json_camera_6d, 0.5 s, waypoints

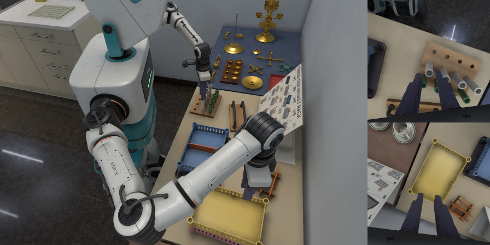R 177 191 683, 5 68 73, 3 -74 68, 24. L 100 -144 1275, 6 69 73, -16 -71 69, 29. Base. Camera 969, -5 -68 -73
{"right": {"position": [0.177, 0.191, 0.683], "rotation": [-0.998, 0.013, 0.060, 0.031, -0.736, 0.676], "gripper": 0.024}, "left": {"position": [0.100, -0.144, 1.275], "rotation": [-0.986, 0.153, -0.069, -0.159, -0.711, 0.685], "gripper": 0.029}, "base": [0.000, 0.000, 0.000]}

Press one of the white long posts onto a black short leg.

{"right": {"position": [0.177, 0.191, 0.684], "rotation": [-0.998, 0.013, 0.061, 0.032, -0.735, 0.678], "gripper": 0.024}, "left": {"position": [0.103, -0.111, 1.311], "rotation": [-0.984, 0.161, -0.074, -0.168, -0.715, 0.678], "gripper": 0.029}, "base": [0.000, 0.000, 0.000]}
